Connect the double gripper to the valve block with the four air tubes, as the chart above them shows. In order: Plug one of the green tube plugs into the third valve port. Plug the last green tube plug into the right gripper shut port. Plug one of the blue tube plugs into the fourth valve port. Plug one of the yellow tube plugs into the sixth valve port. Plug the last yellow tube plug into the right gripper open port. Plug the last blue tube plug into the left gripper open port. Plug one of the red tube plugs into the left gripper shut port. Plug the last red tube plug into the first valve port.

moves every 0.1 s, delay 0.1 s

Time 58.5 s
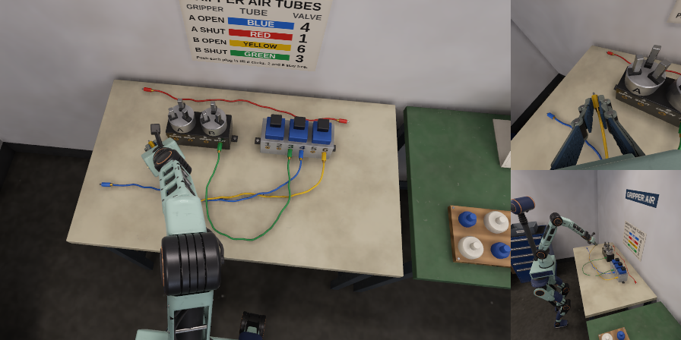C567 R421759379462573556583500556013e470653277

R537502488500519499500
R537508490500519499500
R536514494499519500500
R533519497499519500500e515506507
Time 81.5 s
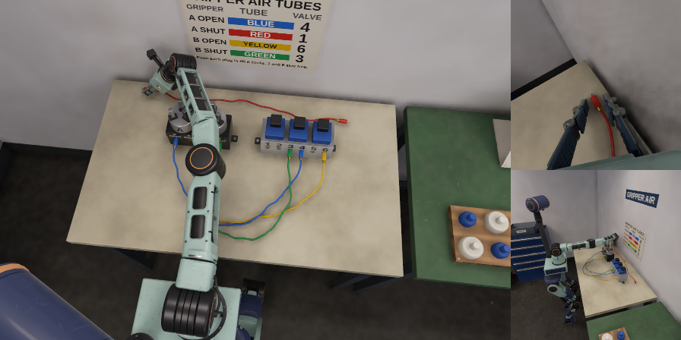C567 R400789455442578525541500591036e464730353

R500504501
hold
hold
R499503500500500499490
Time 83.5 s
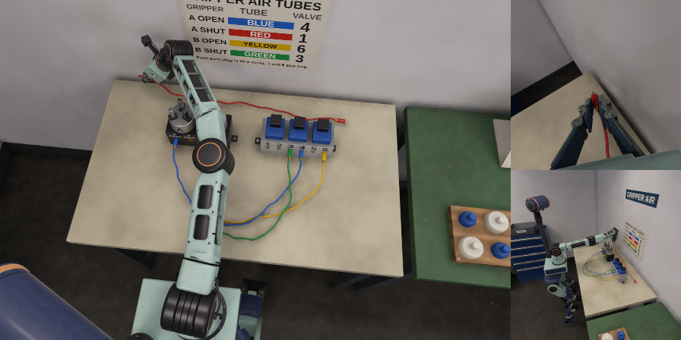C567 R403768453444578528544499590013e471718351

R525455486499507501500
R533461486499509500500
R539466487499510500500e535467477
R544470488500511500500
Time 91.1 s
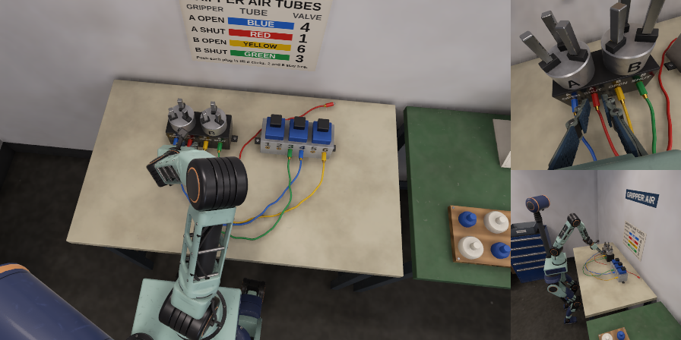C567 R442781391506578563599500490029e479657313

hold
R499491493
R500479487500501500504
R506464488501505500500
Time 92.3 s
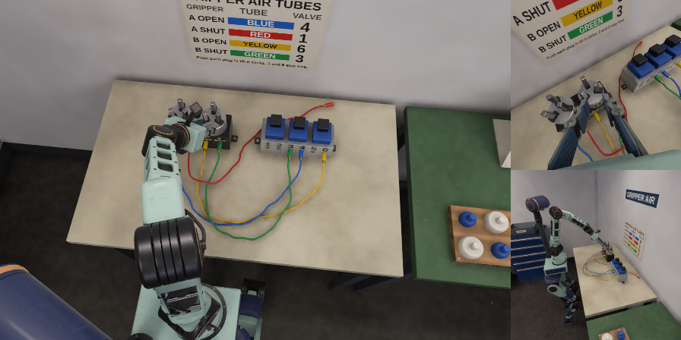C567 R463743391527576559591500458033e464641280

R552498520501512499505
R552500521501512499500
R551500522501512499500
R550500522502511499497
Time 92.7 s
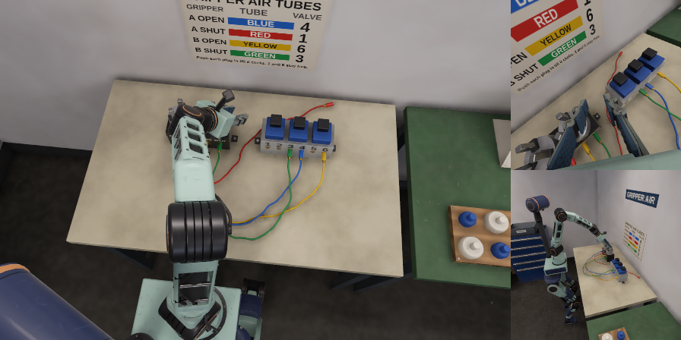C567 R485743400538576553582500443038e473644288

R551500522502511499500
R550499522501511499500
R550499523501512499500
R549500524501512499500
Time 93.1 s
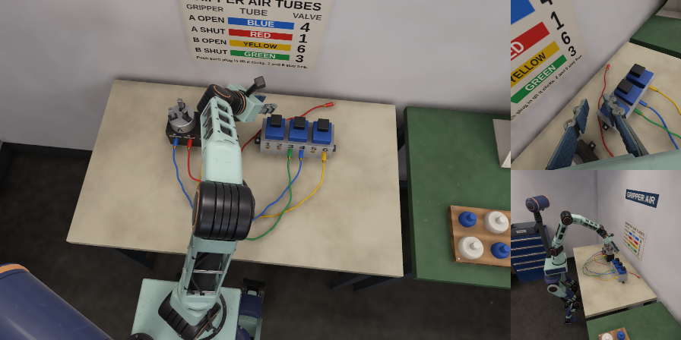C567 R505742409546575548572500431034e482649298

R548501524502511499500e521522527
R548502525502511498500
R549505525501512498504
R544514525501512499500
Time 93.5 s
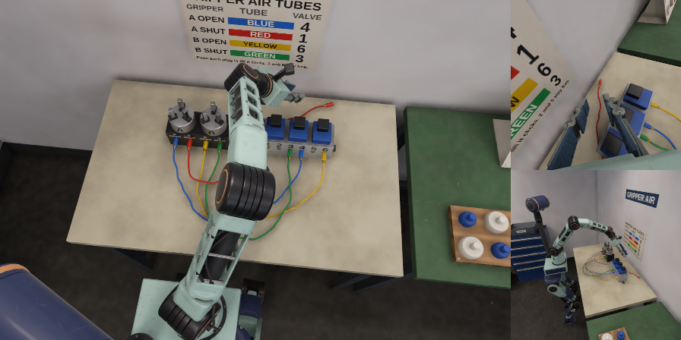C567 R529743420556574538557500418034e491659309

R539524524501512499500
R533534523502512498497
R526542521502512498500
R521547518501511498500
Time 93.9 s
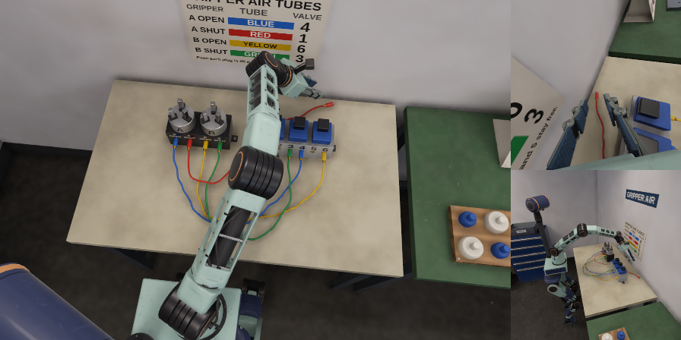C567 R545755430562573527541500409036e496676325

R517548516501509498500
R511545511501506498500
R505539507501503499500
R501529503
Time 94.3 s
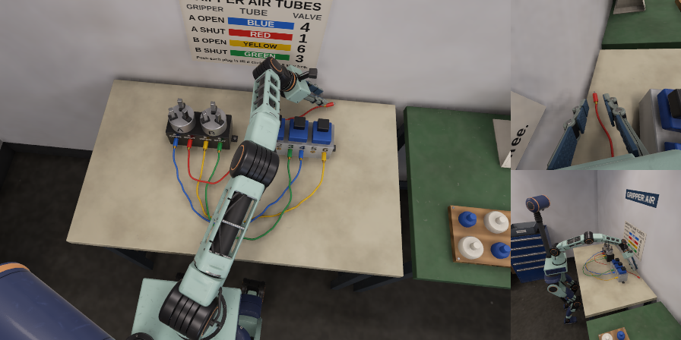C567 R552775436567572519529499404036e496696338

R499521502
R499512501
R500507500
hold
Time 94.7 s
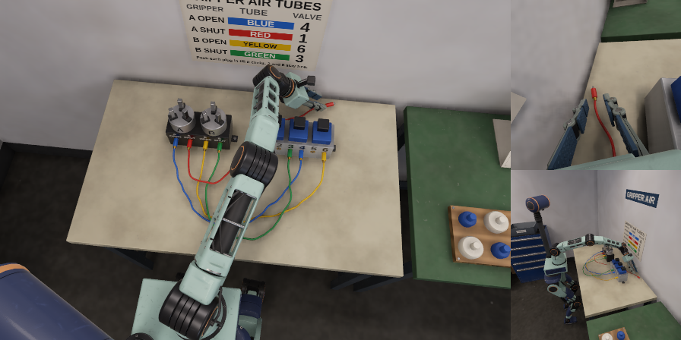C567 R552782436567572520529500404036e496702341

hold
R500500500
hold
R501501500500500500503
R507504503
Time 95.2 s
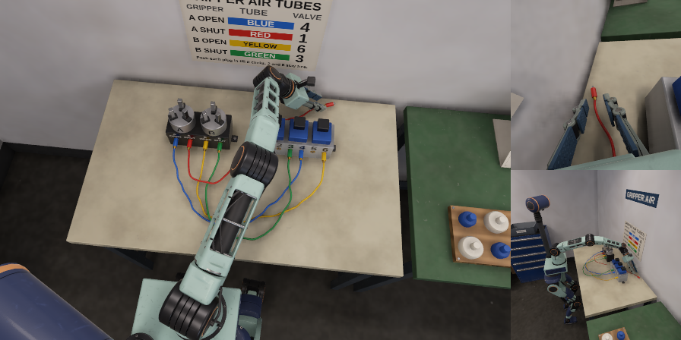C567 R552783436567572520529500404036e496702341

R514507506500501500493
R519511509501502500500
R520513509501502500493
R515513506
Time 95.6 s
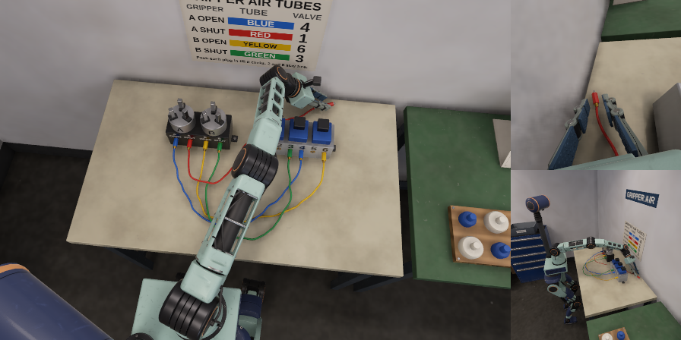C567 R559787439567572519527500404030e496710343

R507512502
R502509501
R501506501
R501504501500500500500
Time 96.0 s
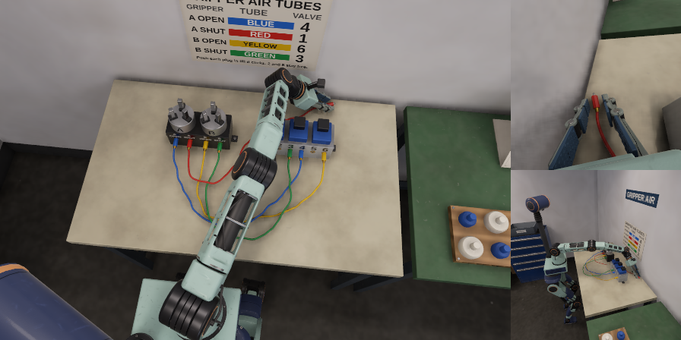C567 R562791440567572519526500404031e496718344

hold
hold
R500504500500500500490
R500504500500500500490
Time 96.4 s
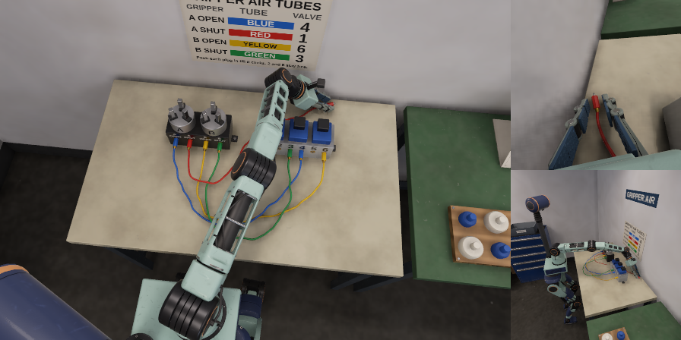C567 R562791440567572518526500403031e496719344

R500504500500500501490
R500503501500500501490
R500503501500500500490
R499503501500500500485
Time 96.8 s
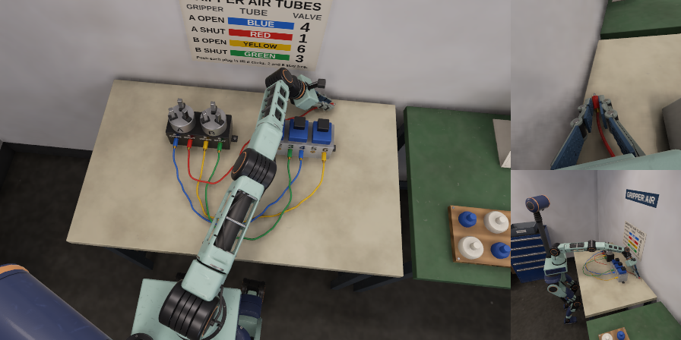C567 R562791440567572518526500403014e496719344

hold
hold
hold
hold
R499491501
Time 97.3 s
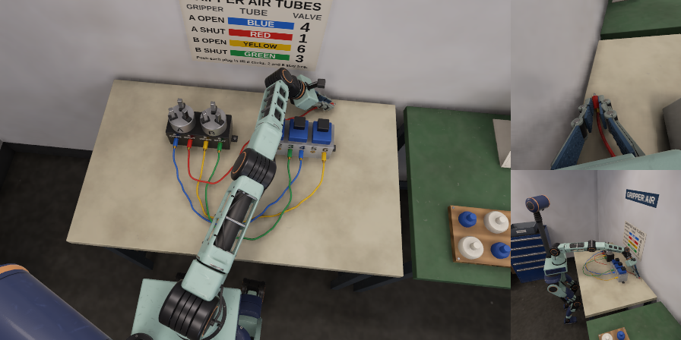C567 R562791440568572518526500403013e496720345

R498478500
R496460496500499500500
R492450492500497501500
R487447488500496501500
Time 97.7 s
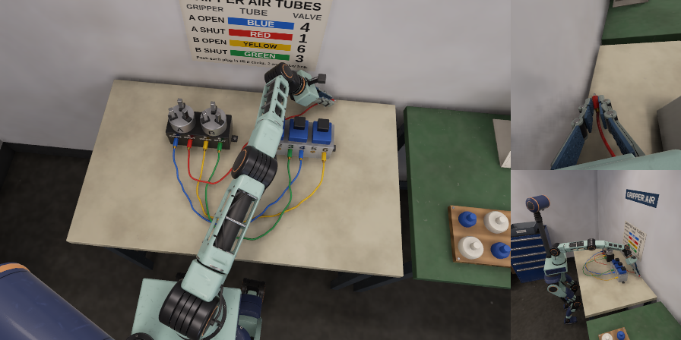C567 R561783440567572519527500404013e496712343

R480452485500495501500
R471458485499492500500
R463463487499489500500
R456469491499486500500
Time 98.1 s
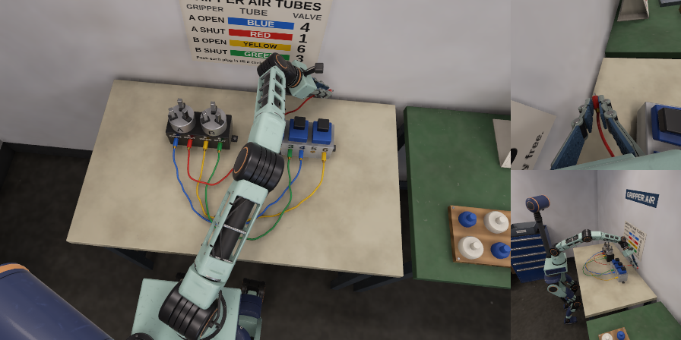C567 R553761434565571525535501406013e498687332

R451474493499484501500
R448480494499483501500
R448484494499482501500
R450489493499481500500
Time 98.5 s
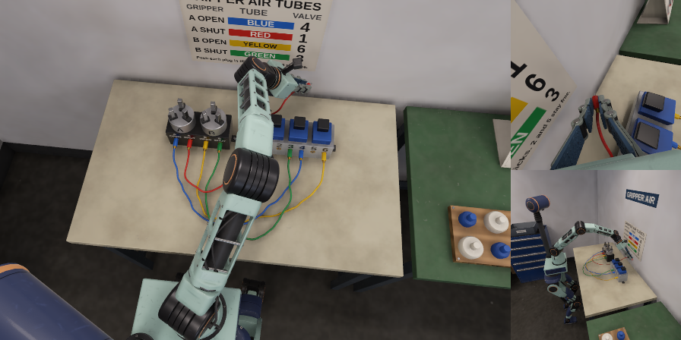C567 R532750430558571539556500417013e493669320

R449493491500481501500
R450498490500481501500
R454500489499481500500
R457501484499480500500e496484476
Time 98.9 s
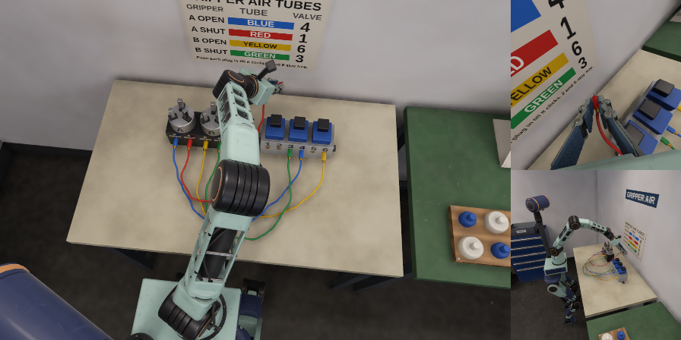C567 R510746426545571554577500436013e489658310

R462502476499481501500
R469503465499481501500
R475505457499483501500
R483507450497485501500
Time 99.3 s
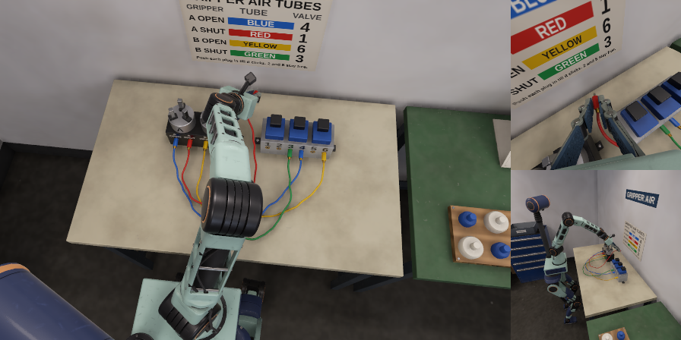C567 R494747416528572564592500461013e485650297

R489509447494489502500
R493508454493493502500
R495508462492495502500
R496508465492497502500
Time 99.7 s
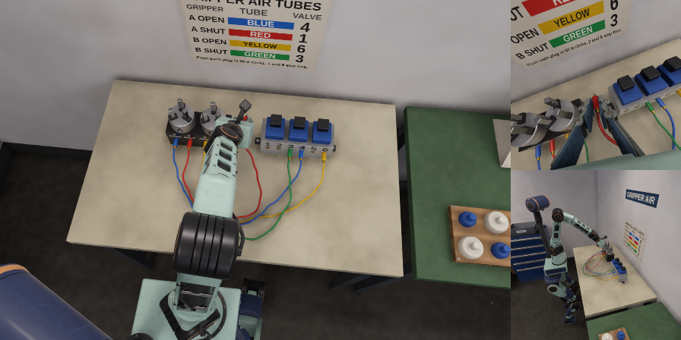C567 R488749397516575564597500476013e477643281

R498508465492498502500
R498508464491498502500
R501511465492498502500
R510522468
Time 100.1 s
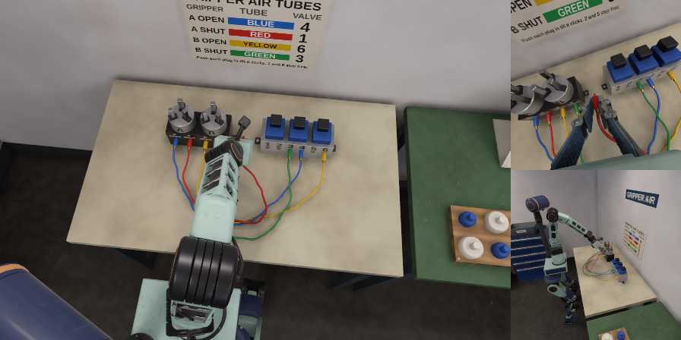C567 R486753379511583555598500481013e478641271

R516532474500499501500
R514527487502499500500
R509514497502500499500
R506507501502500499500
